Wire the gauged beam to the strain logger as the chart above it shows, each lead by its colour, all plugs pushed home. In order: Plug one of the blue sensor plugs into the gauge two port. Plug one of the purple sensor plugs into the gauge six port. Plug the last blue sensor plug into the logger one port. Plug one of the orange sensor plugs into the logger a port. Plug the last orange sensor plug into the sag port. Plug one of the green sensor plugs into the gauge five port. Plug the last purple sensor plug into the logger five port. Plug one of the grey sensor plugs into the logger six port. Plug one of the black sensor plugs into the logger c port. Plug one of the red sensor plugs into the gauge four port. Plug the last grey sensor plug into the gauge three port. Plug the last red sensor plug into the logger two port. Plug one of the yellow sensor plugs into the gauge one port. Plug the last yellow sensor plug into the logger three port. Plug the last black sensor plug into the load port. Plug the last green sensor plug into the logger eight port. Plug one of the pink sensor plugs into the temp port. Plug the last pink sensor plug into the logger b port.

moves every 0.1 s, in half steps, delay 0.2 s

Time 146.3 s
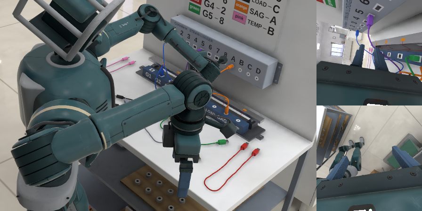C534 R524673438500600500507500400110e461637404 L549726665474530592519595474025e501675642

L473518483477452471500e494500506
L471522485481452471500e484502513
L469526485483452469500
L472524487485452467500
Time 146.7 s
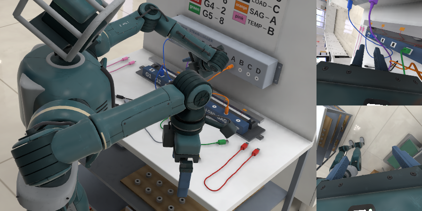C534 R524673438500600500507500400110e461637404 L543730661453552571547583470025e502673641

L470526487491452464500
L470528489495452464500
L470530489497454464500
L472530489501454464500
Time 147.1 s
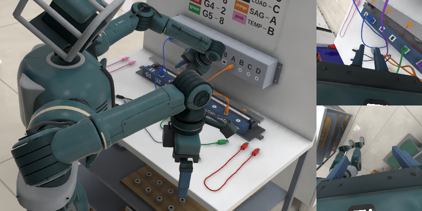C534 R524673438500600500507500400110e461637404 L537736658447570548574566485025e496675646

L472534489507452464500
L472536491511452464525
L470538491513454466500
L470542493517454467500
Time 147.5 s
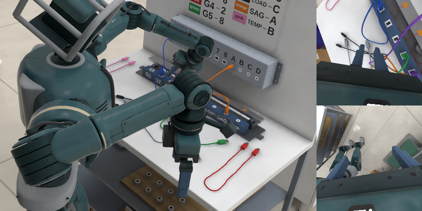C534 R524673438500600500507500400110e461637404 L531743656454583533589543515025e485678652

L472546493521454469500e462508511
L472550493523454473500e472506509
L476552495525458477500
L478554497523464483500
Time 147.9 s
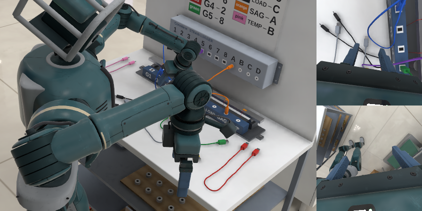C534 R524673438500600500507500400110e461637404 L524752654464588531585518549050e475680656

L484552499516476489500
L490544502508488496500
L494526502
hold
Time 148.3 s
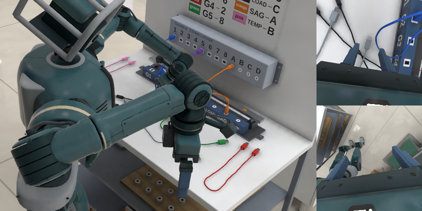C534 R524673438500600500507500400110e461637404 L520763654466587536573500568050e474683657

hold
hold
L494506506500510498476
L488514512500518498500
L488522510500514500500
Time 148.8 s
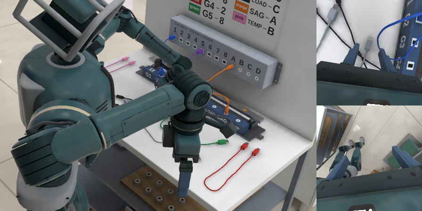C534 R524673438500600500507500400110e461637404 L519765654466587537573500568050e474683656

L496526504
L500524500
L502520500
L500514500
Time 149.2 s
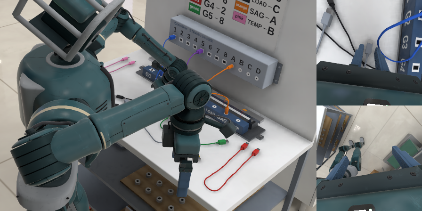C534 R524673438500600500507500400110e461637404 L517769656470587539579500562026e472684657

L500510500
hold
hold
hold
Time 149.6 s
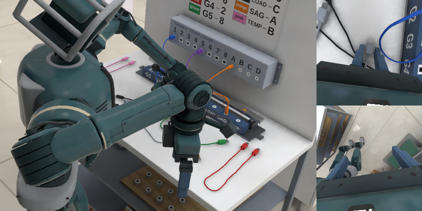C534 R524673438500600500507500400110e461637404 L518773656470587539579500562026e474685657

L500502500
L500504500
L500506500
hold
hold
L502502500
L502500500500500500474
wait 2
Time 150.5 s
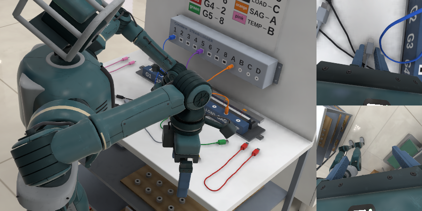C534 R524673438500600500507500400110e461637404 L518773656469587539579500562026e474685656

hold
L500496500
L500480500
L500460500
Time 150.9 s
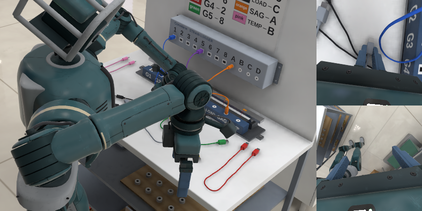C534 R524673438500600500507500400110e461637404 L518773656469587539579500562015e474685656

L502434504500504500500
L508418508502510500500
L516414511504526502500
Re500500500 L524420511506544504500e484480505
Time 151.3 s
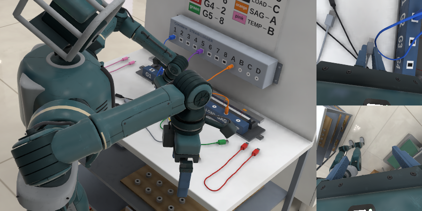C534 R524673438500600500507500400110e461637404 L518762656470587540580500560015e471684657

L534432509508554504500
L542442506508556504500
L546452504508556502500
L548458504510556500500
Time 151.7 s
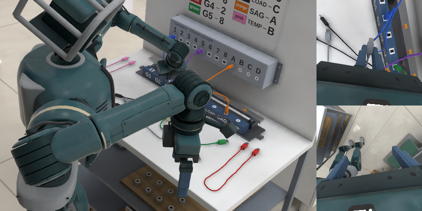C534 R524673438500600500507500400110e461637404 L524747658484585551595500532015e466680659

L552462504510558500500
L554464506510558500500
L554468508508558500500
L556470510508558498500
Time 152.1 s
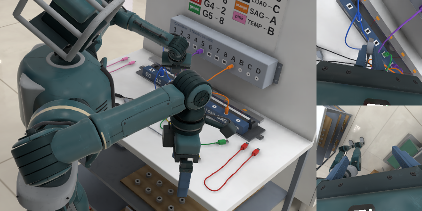C534 R524673438500600500507500400110e461637404 L535738659506581558599500490015e465679659

L559472514508558496500
L557474522508556496500
L555478532508552496500
L554482540506544496500
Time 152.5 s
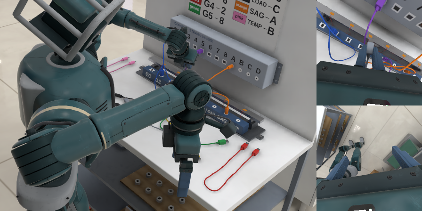C534 R524673438500600500507500400110e461637404 L547732662532578554587500450015e461679659

L546490540502526498500
L535496535
L519498519
L506498506
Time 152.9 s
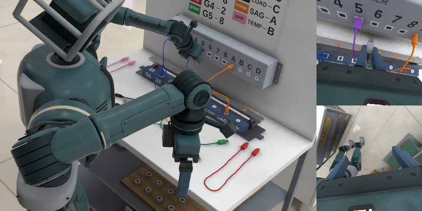C534 R524673438500600500507500400110e461637404 L558729670546576546571500430015e458680660

hold
hold
L510502510502500500500
L519502517504500500500
L519502517
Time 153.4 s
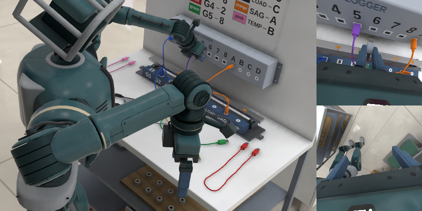C534 R524673438500600500507500400110e461637404 L559729671546576546571499430015e460679660

L514500511
L508500510
L506500508
L506500508
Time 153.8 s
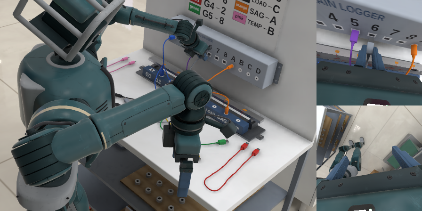C534 R524673438500600500507500400110e461637404 L563729674546575547571501430015e463679659

L508500506
hold
Le500494498
hold
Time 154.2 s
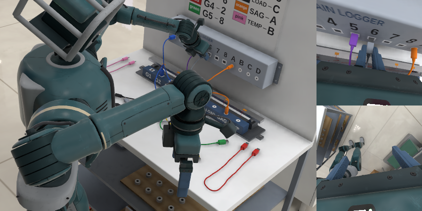C534 R524673438500600500507500400110e461637404 L564729676546575547571501430015e464679659

hold
hold
L504502504
L504502506
hold
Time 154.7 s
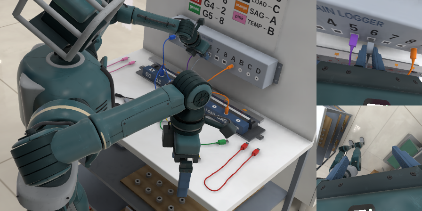C534 R524673438500600500507500400110e461637404 L564729676546575547571501430015e464678659

L504502504
hold
hold
L506502506
L508502510
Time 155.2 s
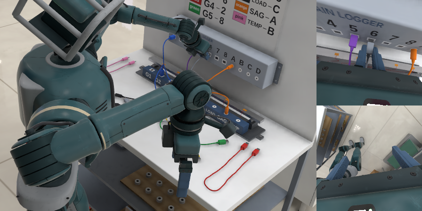C534 R524673438500600500507500400110e461637404 L565729676546575547571501430015e465678659

L510502512
L510502512
L513502514
L515502515
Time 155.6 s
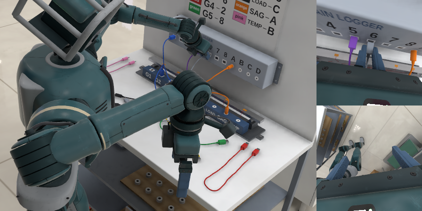C534 R524673438500600500507500400110e461637404 L565729677546575547571501430015e465678659

hold
hold
hold
hold
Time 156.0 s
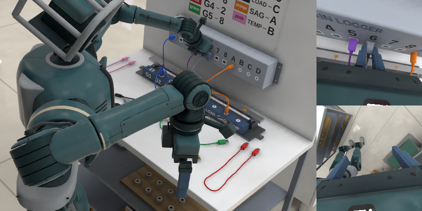C534 R524673438500600500507500400110e461637404 L566729678546576547571501430015e466678658

L504502504500500498511
L500502500
hold
hold
hold
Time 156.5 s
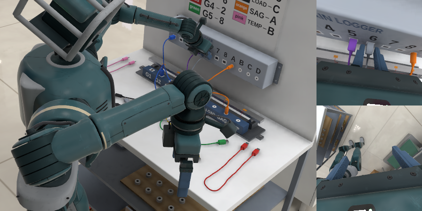C534 R525673439500600500507500400110e461637404 L566729678546575547571500430026e466678659

hold
L500500500
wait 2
L490484490
L479470481
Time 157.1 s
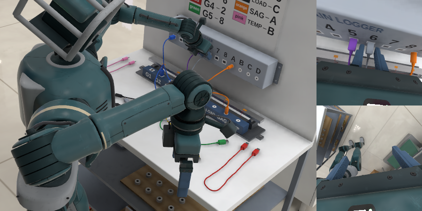C534 R524673438500600500507500400110e461637404 L566729678546575547571500430026e466678659

L467456473500490500500
L457452472500478502500
L445466472498464502500
L435486476494452502500
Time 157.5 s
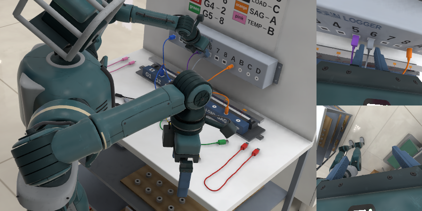C534 R524673438500600500507500400110e461637404 L562723674545575548573500431026e462678659

L427504481494444502500
L423514483494442502500
L421524483494442502500
L421530485492442502500
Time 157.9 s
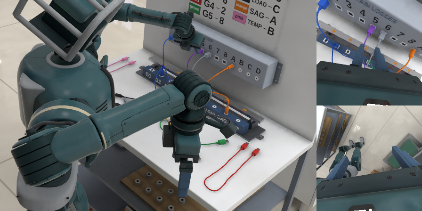C534 R524673438500600500507500400110e461637404 L549719669527577558590500457026e461677659

L421534485492442502500
L419536485494444502500
L419538487494444500500
L421542487494444500500
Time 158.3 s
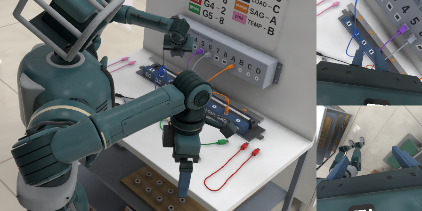C534 R524673438500600500507500400110e461637404 L533724666502580560600500497026e461678659

L421544487494446500500
L423546487494446498500
L424548489494446498500
L426550489494446496524
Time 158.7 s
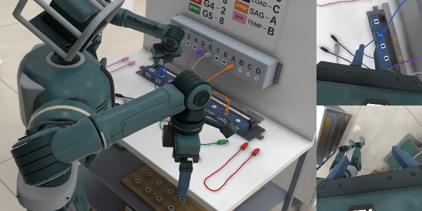C534 R524673438500600500507500400110e461637404 L516733663479582554593500537026e457680660

L426552491494446496500
L428554491496448496500e456512496
Re500504500 L430558493496448496500e456516498
L434562492496450496500
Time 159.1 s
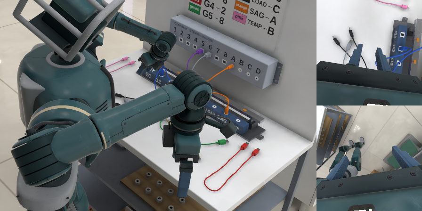C534 R524673438500600500507500400110e461637404 L500743660462584539571500570039e449682660

L442564494496454496500
L448564496498460496500
L464554497498472498500
L478544499498486498500
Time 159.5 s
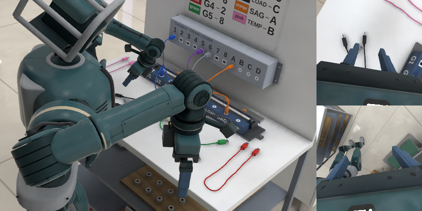C534 R524673438500600500507500400110e461638404 L485756659453586521542500591050e441684659

L492526500
L498508500500500500500
L500500500
L500500500500500500500
